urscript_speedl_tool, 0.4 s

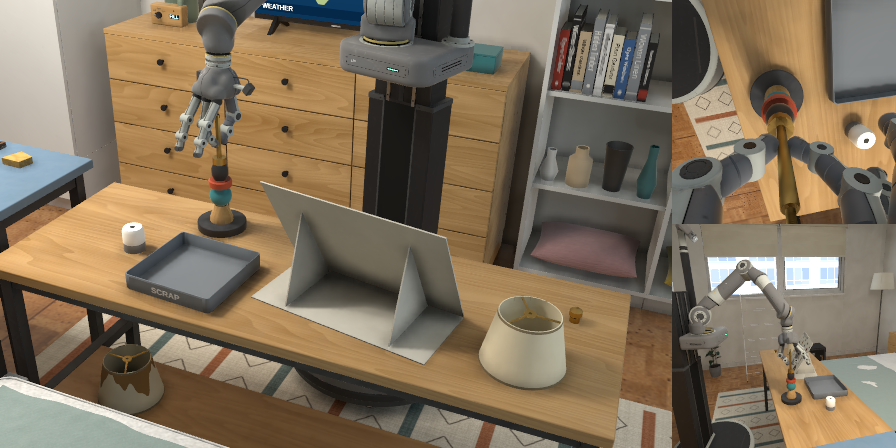R -263 696 1729, -4 100 -6, -58 -7 -81, 6, tips 0 -17 175, 30 98 175, 0 12 178, -30 97 175. Base. Camera 940, 1 47 88, 100 -3 0

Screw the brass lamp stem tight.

speedl(in_tool([-0.002, -0.002, 0.001, 0.00, -0.14, 2.11]), a=5)
rq_move(255)
set_thumb([0.000, 0.000, 0.000])
set_index([0.000, -0.005, 0.002])
set_middle([0.000, 0.000, 0.000])
set_ring([0.000, -0.005, 0.002])
set_base([0.000, 0.000, 0.000])
